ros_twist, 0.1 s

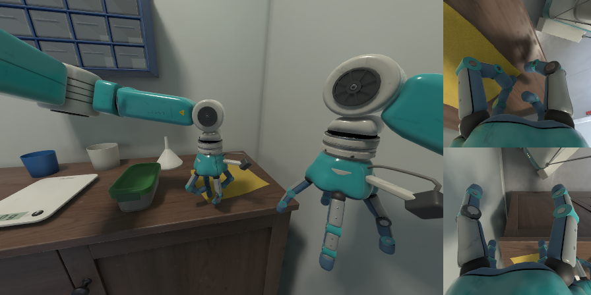R 419 12 868, 0 0 -100, 0 100 0, 126, tips 0 -73 123, 72 0 123, 0 72 123, -72 0 123. L 424 261 822, -1 1 -100, -52 -85 0, 21, tips 0 24 121, 19 0 91, 0 -10 123, -19 0 91. Camera 155 51 1068, 80 52 -31, 55 -84 0

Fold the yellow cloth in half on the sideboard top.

right_twist: {linear: {x: 0.000, y: 0.000, z: 0.000}, angular: {x: 0.00, y: 0.00, z: 0.00}}
right_gripper: {position: 0.126}
right_thumb: {thumb_x: 0.000, thumb_y: 0.000, thumb_z: 0.000}
right_index: {index_x: 0.000, index_y: 0.000, index_z: 0.000}
right_middle: {middle_x: 0.000, middle_y: 0.000, middle_z: 0.000}
right_ring: {ring_x: 0.000, ring_y: 0.000, ring_z: 0.000}
left_twist: {linear: {x: 0.003, y: 0.011, z: 0.053}, angular: {x: 0.00, y: 0.00, z: 0.00}}
left_gripper: {position: 0.021}
left_thumb: {thumb_x: 0.000, thumb_y: 0.000, thumb_z: 0.000}
left_index: {index_x: 0.000, index_y: 0.000, index_z: 0.000}
left_middle: {middle_x: 0.000, middle_y: 0.000, middle_z: 0.000}
left_ring: {ring_x: 0.000, ring_y: 0.000, ring_z: 0.000}
